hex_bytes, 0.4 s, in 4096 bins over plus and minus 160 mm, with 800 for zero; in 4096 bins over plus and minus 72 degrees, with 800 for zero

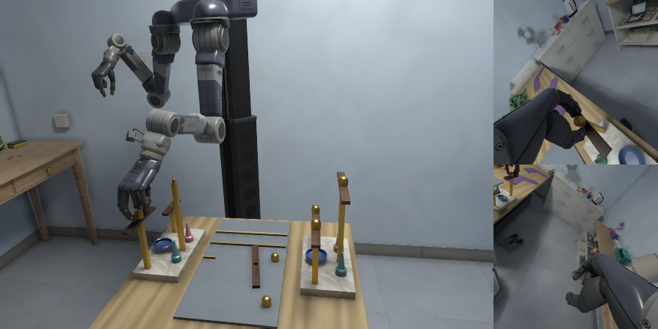R -619 205 1563, 0 100 1, -46 1 -89, 15, tips 15 26 124, 15 68 125, 6 43 74, -10 41 66, -21 39 59. L -299 410 812, 0 100 1, 53 -1 85, 28, tips 15 -25 124, 24 -68 125, 6 -68 126, -10 -40 63, -21 -38 58. Base. Camera 605, -2 34 94, 100 5 0

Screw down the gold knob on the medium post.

800800800800800800D7E8008008008008008008008008008008008008008008007FE806806802806335B3380080080080080080080080080080180281E800800800800800800
